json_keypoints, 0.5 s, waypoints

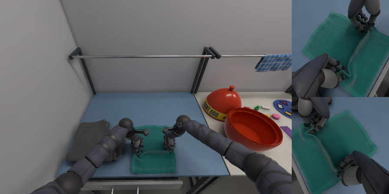R 471 -140 822, -58 -6 -81, 70 46 -54, 0, tips 16 46 121, 22 58 125, 4 55 124, -13 52 122, -27 53 109. L 458 48 819, -58 2 -81, -74 40 54, 0, tips 17 -45 123, 26 -55 125, 3 -53 124, -12 -50 122, -27 -52 110. Base. Head 0 42. Camera 135 0 1549, 74 0 -67, 0 -100 0
{"right": {"points": [541.1, -132.5, 918.9, 463.9, -144.4, 827.3, 478.0, -135.2, 816.4], "thumb": [15.7, 46.1, 121.3], "index": [22.3, 57.6, 125.3], "middle": [3.6, 54.6, 123.8], "ring": [-12.6, 51.5, 121.9], "little": [-27.4, 53.3, 109.4]}, "left": {"points": [528.6, 44.9, 916.1, 451.0, 51.7, 824.2, 465.8, 43.6, 813.3], "thumb": [17.4, -45.0, 122.5], "index": [26.2, -54.7, 125.3], "middle": [3.5, -52.8, 123.7], "ring": [-12.4, -49.9, 121.9], "little": [-27.3, -51.8, 109.6]}, "base": [0.0, 0.0, 0.000], "head": [0.000, 0.734]}

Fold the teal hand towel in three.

{"right": {"points": [548.0, -134.1, 906.7, 468.0, -146.4, 817.5, 481.8, -137.3, 806.2], "thumb": [18.7, 69.2, 108.2], "index": [19.9, 38.6, 117.1], "middle": [4.1, 47.9, 120.8], "ring": [-12.6, 51.4, 121.9]}, "left": {"points": [534.4, 45.2, 903.2, 453.0, 51.8, 814.6, 467.8, 43.5, 802.8], "thumb": [20.0, -72.1, 107.2], "index": [20.0, -37.0, 117.1], "middle": [4.3, -46.1, 120.5], "ring": [-12.5, -49.8, 121.9], "little": [-27.2, -51.8, 109.7]}, "base": [0.1, 0.0, -0.001]}
